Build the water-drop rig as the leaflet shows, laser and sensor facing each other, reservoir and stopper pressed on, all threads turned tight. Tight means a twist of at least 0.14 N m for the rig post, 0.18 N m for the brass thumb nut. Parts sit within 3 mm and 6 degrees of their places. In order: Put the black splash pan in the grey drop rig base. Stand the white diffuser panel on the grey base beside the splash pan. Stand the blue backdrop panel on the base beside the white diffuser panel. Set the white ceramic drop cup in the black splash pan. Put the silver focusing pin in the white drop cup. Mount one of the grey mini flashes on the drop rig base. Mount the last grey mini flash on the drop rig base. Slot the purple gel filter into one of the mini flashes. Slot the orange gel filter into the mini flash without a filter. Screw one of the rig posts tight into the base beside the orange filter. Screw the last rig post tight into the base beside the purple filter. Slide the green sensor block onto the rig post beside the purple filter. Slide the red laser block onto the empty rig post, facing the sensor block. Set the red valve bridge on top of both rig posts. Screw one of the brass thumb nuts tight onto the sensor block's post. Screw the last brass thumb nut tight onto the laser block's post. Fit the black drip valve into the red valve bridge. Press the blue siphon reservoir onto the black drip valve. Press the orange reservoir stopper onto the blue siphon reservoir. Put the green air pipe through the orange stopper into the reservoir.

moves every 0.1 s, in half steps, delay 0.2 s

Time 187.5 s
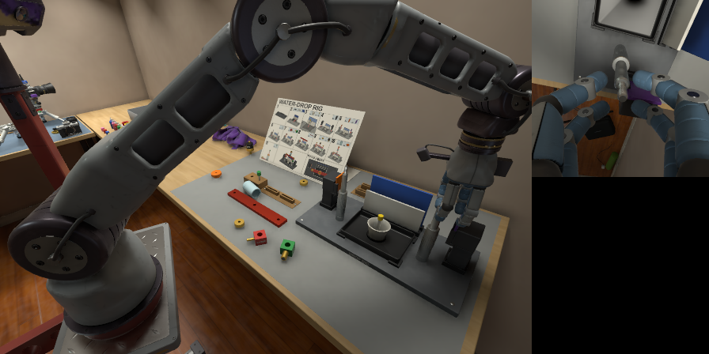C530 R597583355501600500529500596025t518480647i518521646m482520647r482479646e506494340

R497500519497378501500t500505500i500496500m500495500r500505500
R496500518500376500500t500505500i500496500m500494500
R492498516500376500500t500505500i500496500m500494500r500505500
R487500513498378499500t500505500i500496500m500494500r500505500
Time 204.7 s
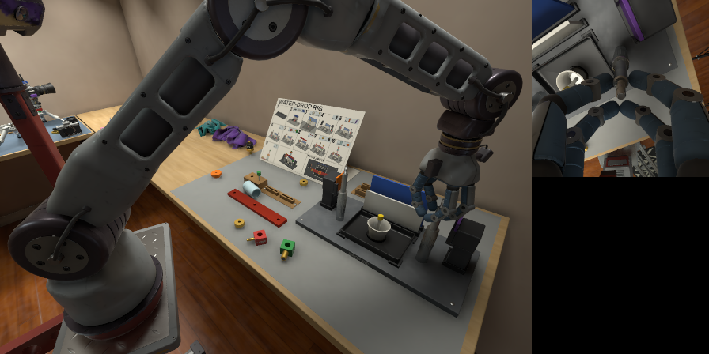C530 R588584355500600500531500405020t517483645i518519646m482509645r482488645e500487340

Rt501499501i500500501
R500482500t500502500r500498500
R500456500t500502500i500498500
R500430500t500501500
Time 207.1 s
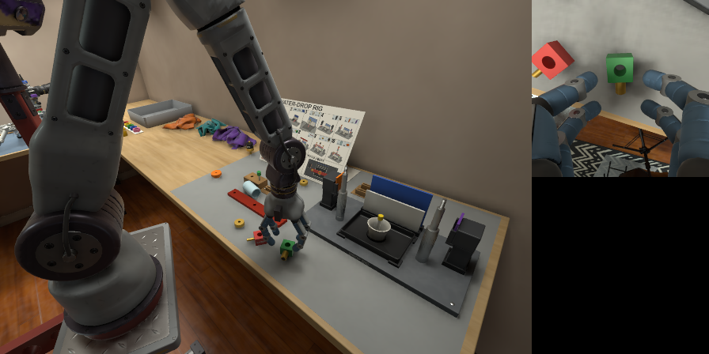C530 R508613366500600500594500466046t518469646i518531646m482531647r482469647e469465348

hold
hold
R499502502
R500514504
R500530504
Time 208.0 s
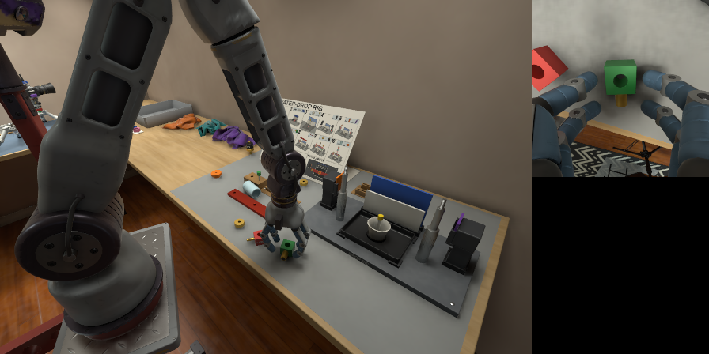C530 R508619367500600500594500466046t518469646i518531646m482531647r482469647e475470351

Rt500510500i500489500m500489500r500511500
Rt500511500i500489500m500488500r500512500
Rt500501500i500497500m500494500r500505500
Rt500498500i500501500m500495500r500505500
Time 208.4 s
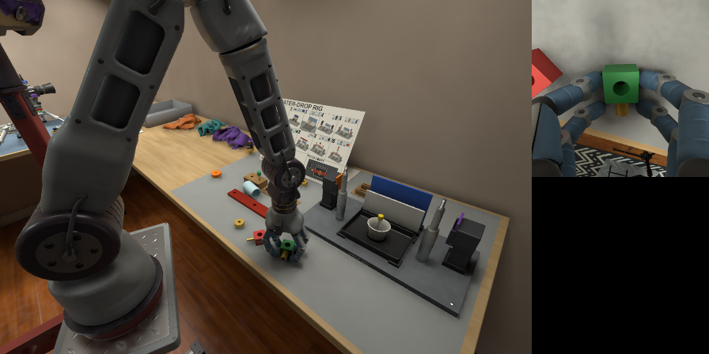C530 R508622367500600500594500465031t518477647i518524647m482522647r482478647e477471352

Rt500509497i500486496m500489496r500510496
Rt500520493i500474490m500478490r500522490
Rt500526489i500466484m500471484r500528484
Rm500474485r500526486
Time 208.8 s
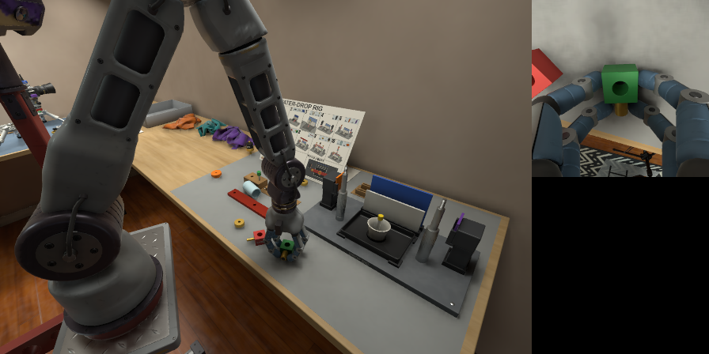C530 R508622367500600500594500465030t518477647i518523647m482514646r482486646e477471352

Rr500524487
Rm500475486
R500496500
R503474499500502500500
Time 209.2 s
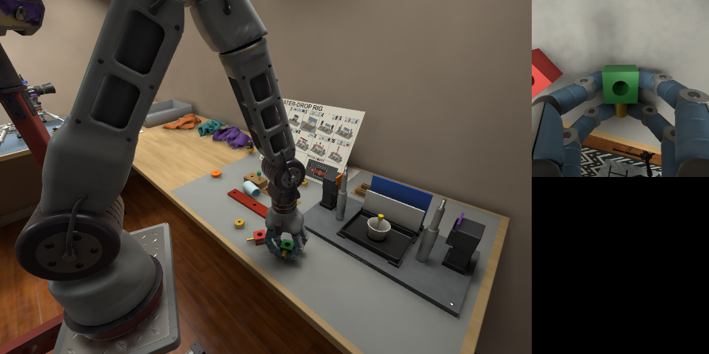C530 R508622367500600500594500465028t518479646i518522646m482513645r482488644e477471352

R513448497500508500500
R545432496500532500500
R581428494500556500500
R601428490498570499500
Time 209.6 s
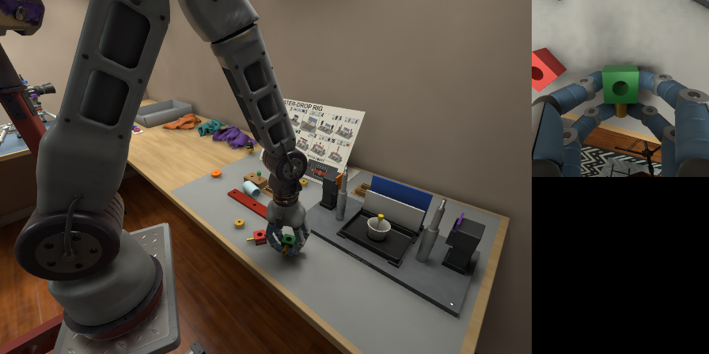C530 R512613366500600500590500456028t518479646i518522646m482513645r482488644e471466348

R606430488498574499500
R606434488499574497500
R608434489499574497500
R606432490499576497500
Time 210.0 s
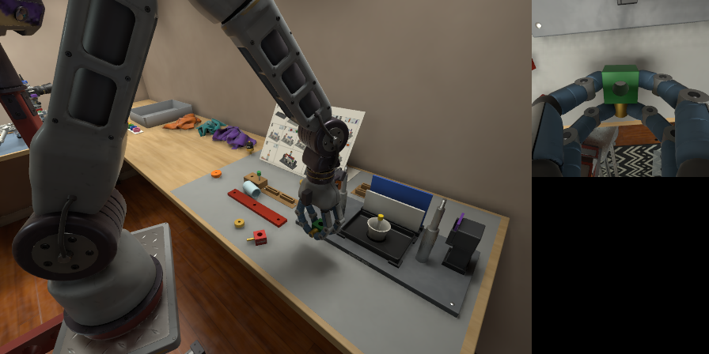C530 R534598364501600499556499417028t518479646i518522646m482513645r482488644e472466343

R607432491499576497500
R606434490500576496500
R606436488500576496500
R606434488502574496500
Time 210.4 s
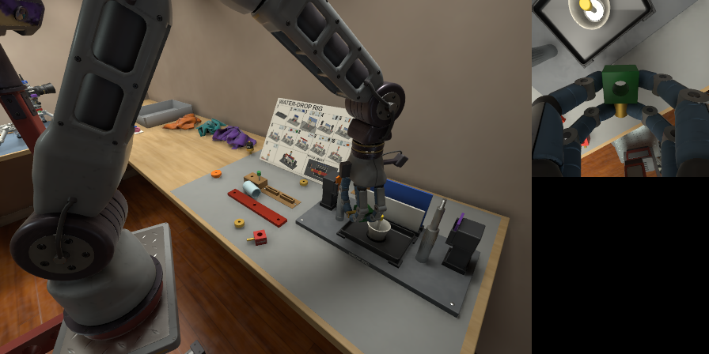C530 R556584362502600498504497400028t518479646i518522646m482513645r482488644e479469342

R607434491502574496500
R607436491500576496500i500466484m500476487r500523488
R603446491500572496500
R575484493500552496500
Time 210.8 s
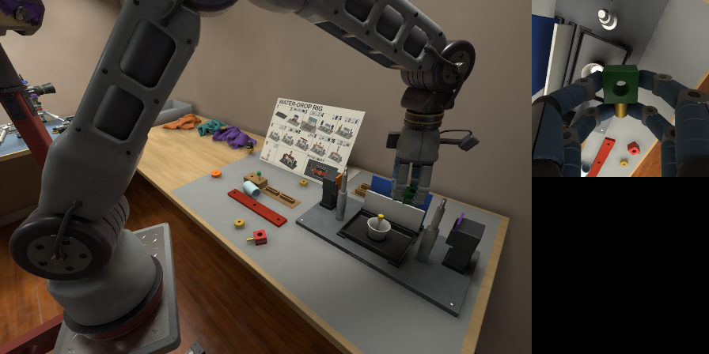C530 R579571360503600497451498413028t518479646i518522646m482513645r482488644e490477342

R543524495500530496500
R518544500501512498500
R506542501
R499526502
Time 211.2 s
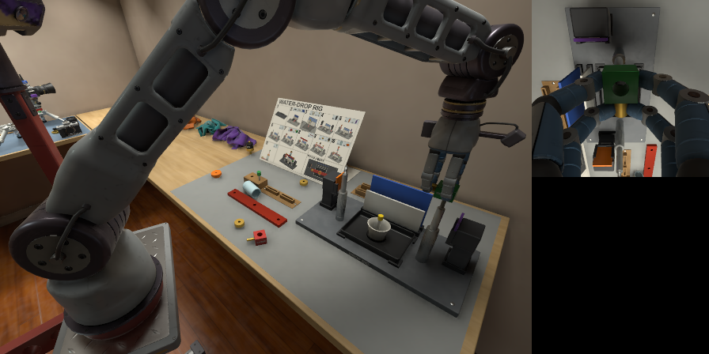C530 R590572359503600496430499428028t518479646i518522646m482513645r482488644e498486342

R498510499499500497500
R500502500
hold
hold
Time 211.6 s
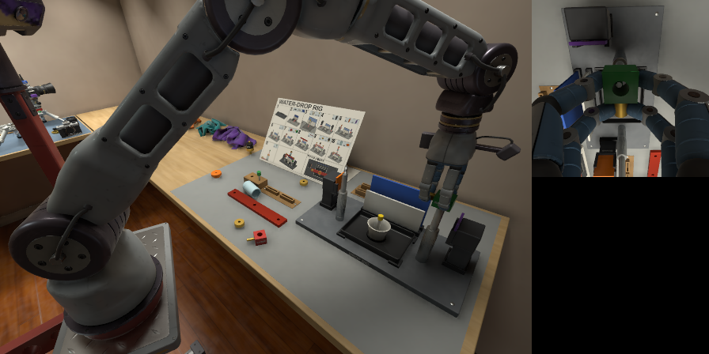C530 R590576359504600496430500429028t518479646i518522646m482513645r482488644e498486342

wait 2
R500504500501500503500
R502508501
R502512501499498502500
R500510500
